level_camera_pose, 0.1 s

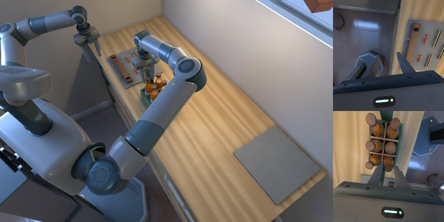R -99 854 785, 0 100 0, -85 0 -53, 42. L -425 841 949, -1 100 -1, 70 1 71, 62. Base. Camera 1034, 0 83 56, 100 0 0
R475713446500600500415500447042 L394710487499600499570501571062 B500500500

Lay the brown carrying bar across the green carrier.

R476706446500600500416500447042 L407718491500600500576500566062
